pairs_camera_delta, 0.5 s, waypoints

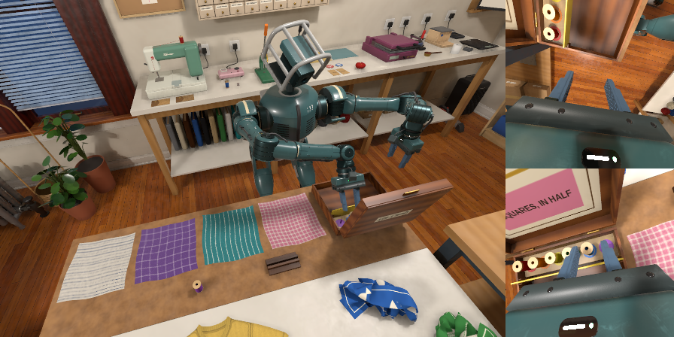R 378 145 907, 18 98 10, -98 19 -8, 40. L 575 -37 946, 6 71 70, -23 -67 71, 59. Base. Camera 864, -6 -72 -69

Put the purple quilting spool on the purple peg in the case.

R: position x=-193 y=+46 z=-47 rotation rx=+6.1 ry=+6.2 rz=+6.5 grip=+4 | L: position x=+0 y=+0 z=+0 rotation rx=+0.0 ry=+0.1 rz=+0.1 | base forward=+0 left=+0 turn_left=+0.0
